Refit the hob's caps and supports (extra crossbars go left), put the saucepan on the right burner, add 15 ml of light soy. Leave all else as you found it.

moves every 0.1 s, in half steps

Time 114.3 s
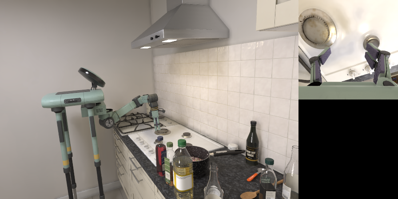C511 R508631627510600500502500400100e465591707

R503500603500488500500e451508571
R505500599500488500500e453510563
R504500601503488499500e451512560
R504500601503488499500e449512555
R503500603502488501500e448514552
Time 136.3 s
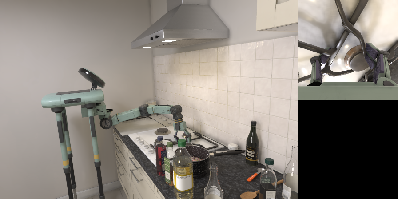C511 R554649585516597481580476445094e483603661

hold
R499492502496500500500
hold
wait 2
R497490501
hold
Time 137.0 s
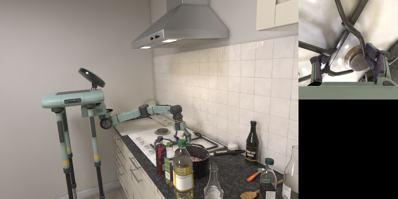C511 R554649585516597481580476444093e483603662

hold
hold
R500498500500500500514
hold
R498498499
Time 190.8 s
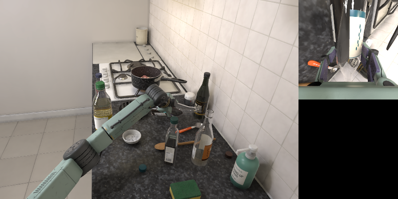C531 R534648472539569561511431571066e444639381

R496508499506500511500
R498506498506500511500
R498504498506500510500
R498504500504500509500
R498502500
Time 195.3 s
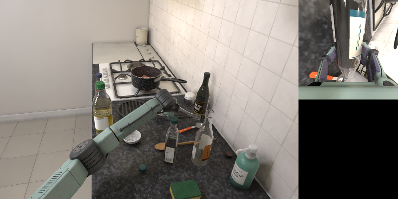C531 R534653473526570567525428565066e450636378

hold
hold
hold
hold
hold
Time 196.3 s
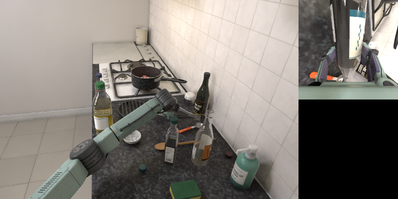C531 R534652473525570567525428565066e451636378

hold
hold
hold
hold
hold
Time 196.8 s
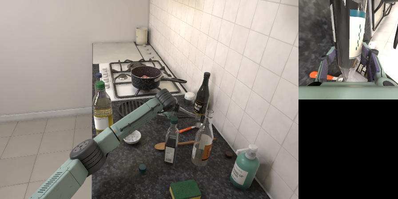C531 R534652473525570567525428565066e451636378

hold
hold
hold
hold
hold
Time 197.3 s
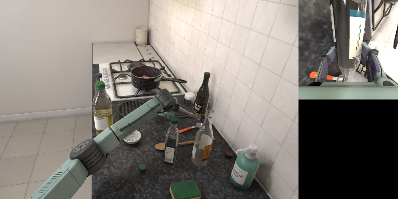C531 R534652473525570567525428565066e451636378

hold
hold
hold
hold
hold
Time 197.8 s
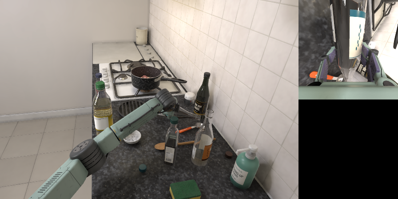C531 R534652473525570567525428565066e451636378

hold
hold
hold
hold
hold
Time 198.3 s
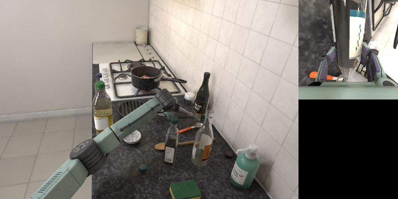C531 R534652473525570567525428565066e451636378

hold
hold
hold
hold
hold
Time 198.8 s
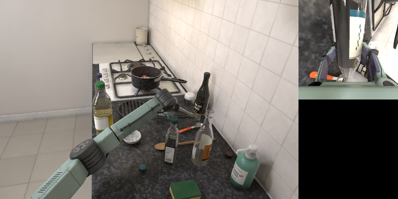C531 R534652473525570567525428565066e451636378

R498494500502500502500
hold
hold
hold
hold
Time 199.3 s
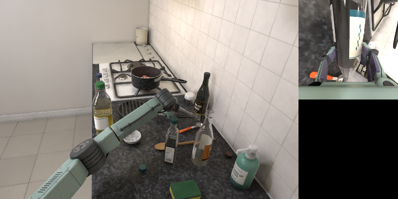C531 R534652473524570568526428565066e451636378

hold
hold
hold
hold
R500496498
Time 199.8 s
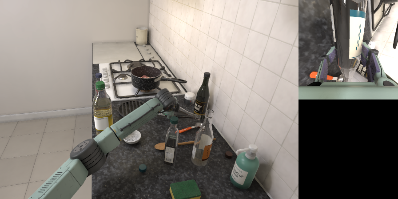C531 R534652473524570568526428565066e451636378

hold
hold
hold
hold
hold
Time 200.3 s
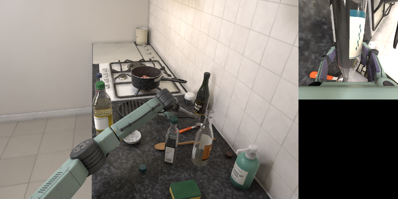C531 R534652473524570568526428565066e451636378

hold
hold
hold
hold
hold
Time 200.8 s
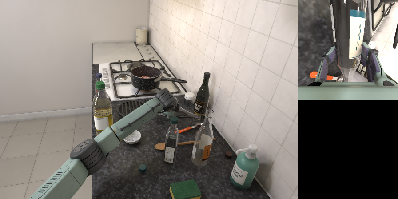C531 R534652473524570568526428565066e451636378

hold
hold
hold
hold
hold
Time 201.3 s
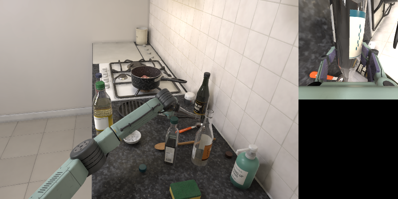C531 R534652473524570568526428565066e451636378

hold
hold
hold
hold
hold
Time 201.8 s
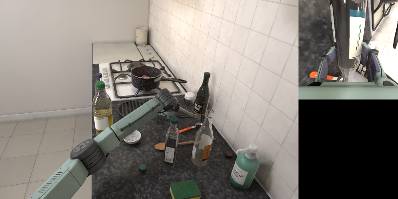C531 R534652473524570568526428565066e451636378

hold
hold
hold
hold
hold
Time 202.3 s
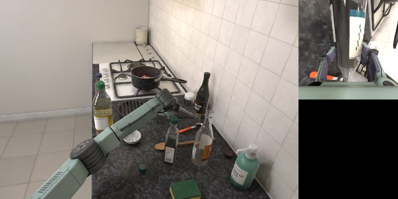C531 R534652473524570568526428565066e451636378

hold
hold
hold
hold
hold
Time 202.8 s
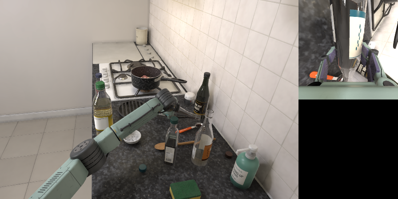C531 R534652473524570568526428565066e451636378

hold
hold
hold
hold
hold
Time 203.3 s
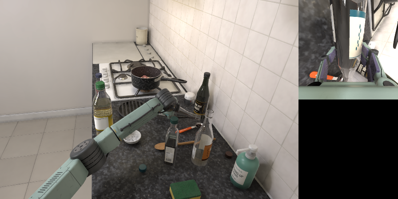C531 R534652473524570568526428565066e451636378

hold
hold
hold
hold
hold
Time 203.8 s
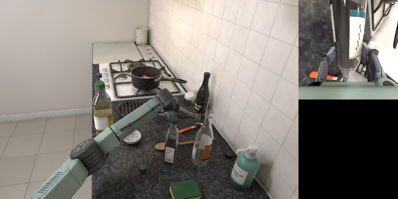C531 R534652473524570568526428565066e451636378

hold
hold
hold
hold
hold
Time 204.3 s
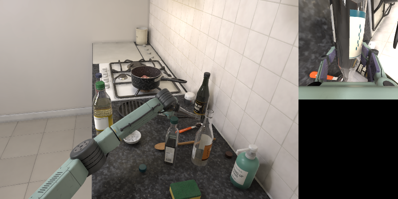C531 R534652473524570568526428565066e451636378

hold
hold
hold
hold
hold
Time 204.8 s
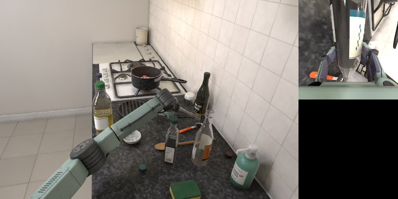C531 R534652473524570568526428565066e451636378

hold
hold
hold
hold
hold
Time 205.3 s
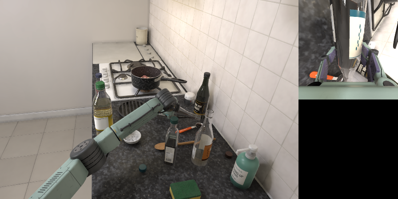C531 R534652473524570568526428565066e451636378

hold
hold
hold
hold
hold
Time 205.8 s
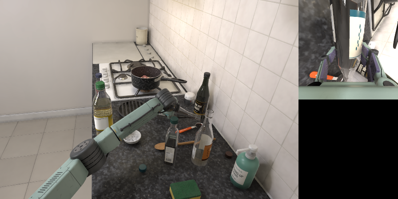C531 R534652473524570568526428565066e451636378

hold
hold
hold
hold
hold
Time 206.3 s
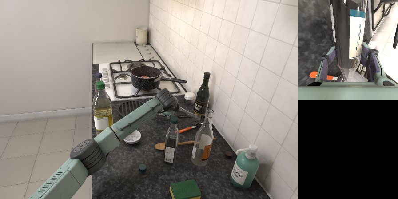C531 R534652473524570568526428565066e451636378

hold
hold
hold
hold
hold
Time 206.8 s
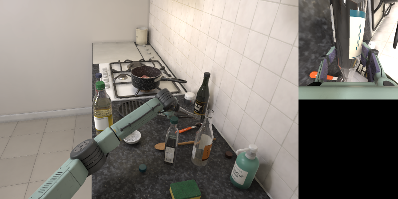C531 R534652473524570568526428565066e451636378

hold
R498500500500500498500
R498502500499500496500
R498502500499500496500
R500500498499500496500
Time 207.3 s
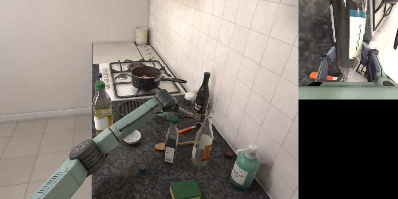C531 R534653473526569567524428565066e450637379

R500502498
R500500500498500498500
R498498500499500496500
R498496498499500496500
hold
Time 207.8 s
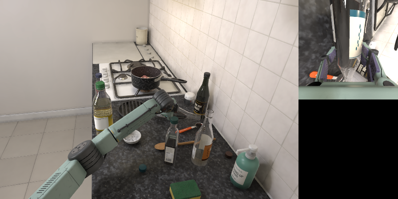C531 R534654473529570566521428566066e449638379

R500496500
hold
hold
hold
hold
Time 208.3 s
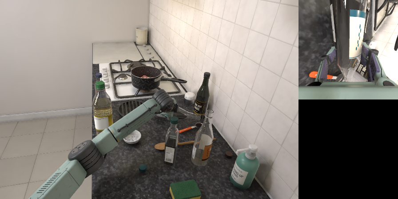C531 R534654473529570566521428567066e449638379

hold
hold
hold
hold
hold
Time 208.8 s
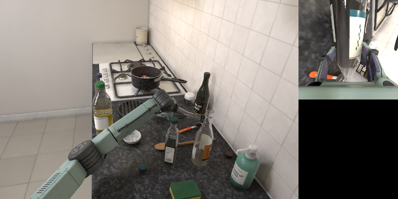C531 R534654473529570566521428567066e449638379

R497476493493500484500
R498452489487500466500
R503436488481500455500
R513432488478502450500
R521432486478502448500
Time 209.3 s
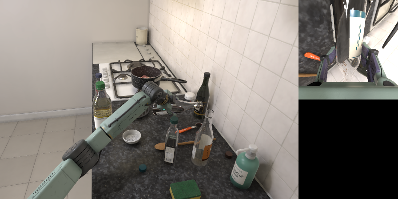C531 R535642471551565556500435576066e443639381

R523432480480500451500e481508504
R510424463482500459500
R493416445487504473500
R472420432490506481500
R450434430491506484500
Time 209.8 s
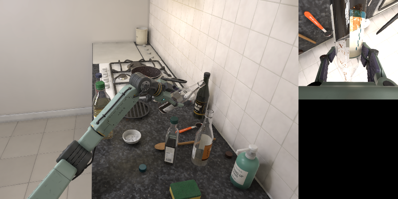C531 R536622459572552546481451585066e436643383

R435450431491508486500
R427458431491508486500e436538505
R423466432493508486500e436540501
R418474433492510488500e440546495
R412480434490510488500e442550492
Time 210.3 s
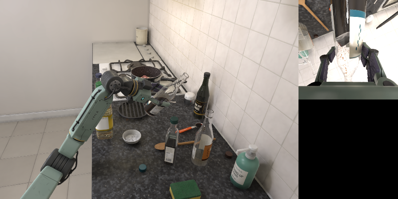C531 R516612440582544537480461590066e419654383

R413486438490510488500e445544490
R411492438491510486500e442548485
R410496435491510486500
R409504437491510486500
R411510440489512485500
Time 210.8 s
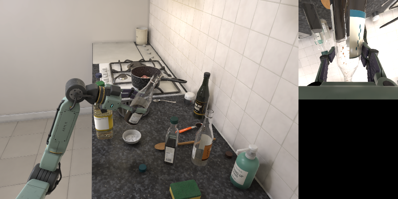C531 R491610423590535527483472594066e405669379

R411516440487514485500
R413522440487514485500e461562461
R413532440487516483500e465572452
R420542442486518481500e477576446
R434556447482520480500e489584436
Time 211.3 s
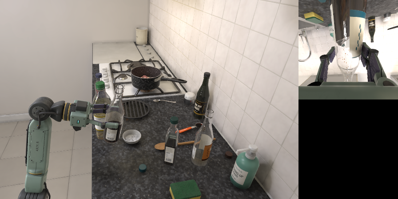C531 R468617406597520511492487599066e396688366

R449566452482522480500e503584431
R469570463484522480500e512576433
R494564478489518485500
R511556488493510492500
R518546494
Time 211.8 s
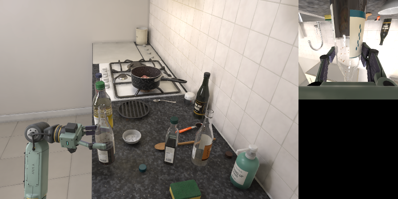C531 R461634398600505494506499600066e399706351

R515530497
R506520499498502500521
hold
R500502500500500500500
hold
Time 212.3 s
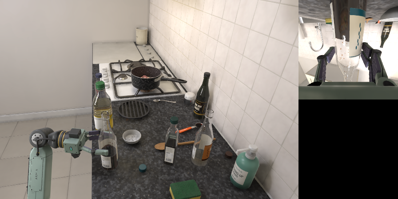C531 R463639398600505493507500600078e401708347

hold
hold
hold
hold
hold
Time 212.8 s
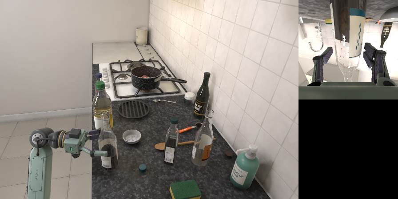C531 R463639398600505493507500600087e401708347

hold
R500502500
hold
hold
hold
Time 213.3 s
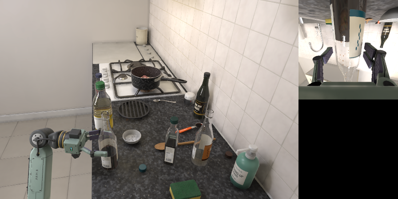C531 R463640398600505493507500600087e401709347

hold
hold
hold
R463494502
R425488506
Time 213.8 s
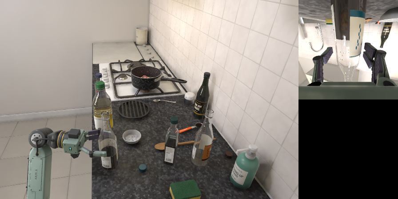C531 R460639398600505493507500600087e400708347

R409478503506500499500
R409472497516500501460e456476515
R427460486532502503460e459470520
R454450476546502504460e470468524
R473438472560502505460e476462534
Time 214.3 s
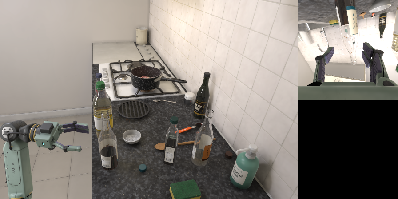C531 R440630395600508494507477597076e390702352

R484430470569502505460e479454540
R498424471570504507464e482442547
R510422473572506509500e487434550
R524422474571508511500e483426550
R536420475573508512500e474416546
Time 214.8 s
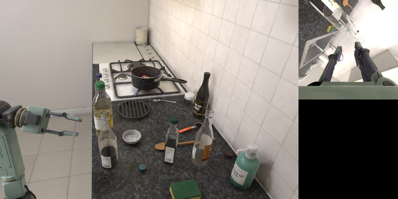C531 R440609388598519499516422561032e385685365

R546422475573508514500e484412546
R557424473572510516500e506406548
R569430472568512517500e520404547
R576436469566514518500e528402543
R581440464564514518500e531396535
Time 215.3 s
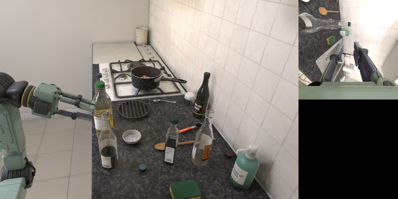C531 R457589380594534506535406497032e386657378

R582448462559514519500e510396521
R584456461557516520500e511396515
R587464457555516522500e538398514
R588472452549518521500e551410511
R589476448546518522500
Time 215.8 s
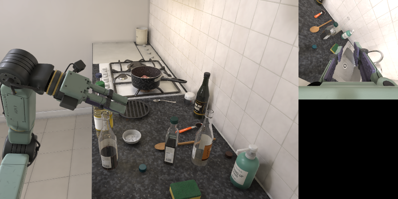C531 R481577369586549514548431445032e395628383

R586484445544518522500
R586490441542518523500
R585496439540518523500e563418485
R582500434538518524500e564418477
R573506436530518521500e563430475
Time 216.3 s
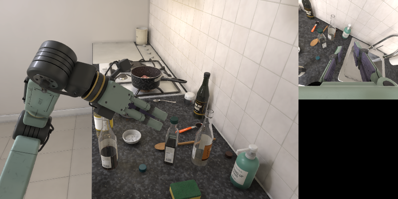C531 R505575352576562521547470417032e413604379

R566508439526516520500
R551508452521512515500
R536506465514510509500
R518504481507506506500
hold
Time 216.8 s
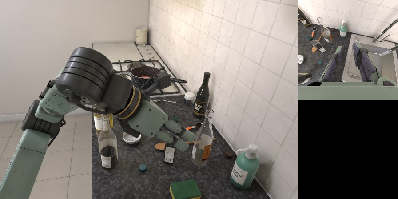C531 R518577340570567525540492409032e425593374

hold
hold
hold
B500501500
B500503500
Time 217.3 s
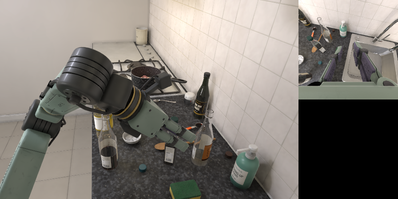C531 R517577341570567525540492409032e425593374

B501505500
B501507500
B501509500
B501511500
B501513500
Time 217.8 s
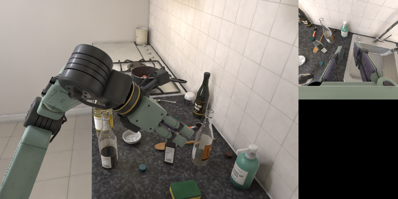C531 R517577345570567525540492409032e424593378

B501515499
B502517499
B502519500
B502521500
B502523500
